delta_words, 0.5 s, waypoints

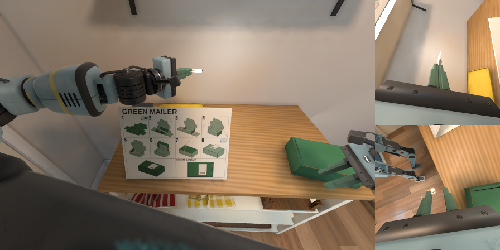R 403 402 194, -36 93 9, 23 0 97, 29. L 0 213 479, 69 12 72, -3 99 -13, 0. Base. Head 15 44. Camera 593, 0 70 72, 100 0 0

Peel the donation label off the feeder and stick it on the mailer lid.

R right 1 L right 1 close 1 B507417495
